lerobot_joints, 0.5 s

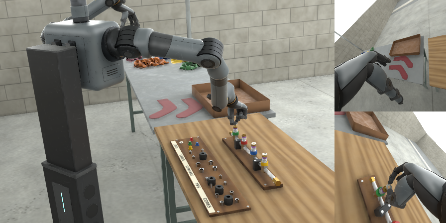R joints 48 74 -96 90 12 -24 97, 580 -379 106, 1 -2 -100, 100 -10 2, 5, tips 17 29 108, 25 58 109, 6 44 66, -13 42 58. L joints 48 67 -19 123 63 -97 51, 560 230 530, 0 0 -100, -100 0 0, 96, tips 17 13 122, 29 -106 123, 6 -107 125, -18 -107 121. Torso joints 876. Base. Camera -1036 -1279 841, 73 59 -34, 61 -79 -7
{"right_j1.pos": 48.4, "right_j2.pos": 74.0, "right_j3.pos": -95.6, "right_j4.pos": 90.2, "right_j5.pos": 12.2, "right_j6.pos": -24.3, "right_j7.pos": 96.9, "right_grip.pos": 6, "right_thumb_x.pos": 17.0, "right_thumb_y.pos": 29.2, "right_thumb_z.pos": 107.9, "right_index_x.pos": 24.9, "right_index_y.pos": 58.0, "right_index_z.pos": 109.0, "right_middle_x.pos": 5.6, "right_middle_y.pos": 44.2, "right_middle_z.pos": 65.5, "right_ring_x.pos": -13.4, "right_ring_y.pos": 42.0, "right_ring_z.pos": 58.2, "left_j1.pos": 48.0, "left_j2.pos": 66.5, "left_j3.pos": -19.5, "left_j4.pos": 123.4, "left_j5.pos": 63.1, "left_j6.pos": -97.4, "left_j7.pos": 51.3, "left_grip.pos": 100, "left_thumb_x.pos": 17.0, "left_thumb_y.pos": 12.7, "left_thumb_z.pos": 122.0, "left_index_x.pos": 29.1, "left_index_y.pos": -106.0, "left_index_z.pos": 123.5, "left_middle_x.pos": 5.6, "left_middle_y.pos": -106.9, "left_middle_z.pos": 124.6, "left_ring_x.pos": -18.0, "left_ring_y.pos": -107.0, "left_ring_z.pos": 121.0, "t1.pos": 876.0, "forward.pos": 0.0, "left.pos": 0.0, "turn_left.pos": 0.0}

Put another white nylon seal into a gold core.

{"right_j1.pos": 49.2, "right_j2.pos": 72.7, "right_j3.pos": -97.0, "right_j4.pos": 88.8, "right_j5.pos": 15.1, "right_j6.pos": -23.7, "right_j7.pos": 95.3, "right_grip.pos": 0, "right_thumb_x.pos": 17.8, "right_thumb_y.pos": 31.9, "right_thumb_z.pos": 106.1, "right_index_x.pos": 24.9, "right_index_y.pos": 53.8, "right_index_z.pos": 107.0, "right_middle_x.pos": 5.6, "right_middle_y.pos": 44.1, "right_middle_z.pos": 65.8, "right_ring_x.pos": -13.2, "right_ring_y.pos": 41.2, "right_ring_z.pos": 58.8, "left_j1.pos": 48.0, "left_j2.pos": 66.5, "left_j3.pos": -19.5, "left_j4.pos": 123.4, "left_j5.pos": 63.1, "left_j6.pos": -97.4, "left_j7.pos": 51.3, "left_grip.pos": 100, "left_thumb_x.pos": 17.0, "left_thumb_y.pos": 12.7, "left_thumb_z.pos": 122.0, "left_index_x.pos": 29.1, "left_index_y.pos": -106.0, "left_index_z.pos": 123.5, "left_middle_x.pos": 5.6, "left_middle_y.pos": -106.9, "left_middle_z.pos": 124.6, "left_ring_x.pos": -18.0, "left_ring_y.pos": -107.0, "left_ring_z.pos": 121.0, "t1.pos": 876.0, "forward.pos": -0.1, "left.pos": 0.0, "turn_left.pos": 0.0}
